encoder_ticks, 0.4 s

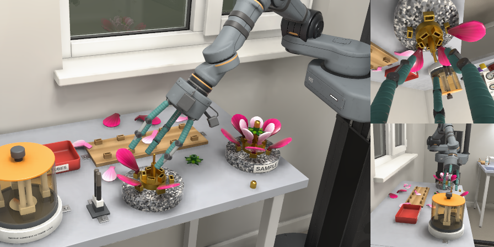R joints 43 -78 52 84 -65 20 51, 711 174 119, 60 10 -79, -46 85 -24, 75. Torso joints 821. Base. Camera 950 1155 746, -28 -84 -47, -96 28 7
2535,1163,2645,3000,1303,2279,2632,75,821,0,0,2048

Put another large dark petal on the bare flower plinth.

2679,1027,2564,3108,1289,2368,2727,75,821,0,0,2048
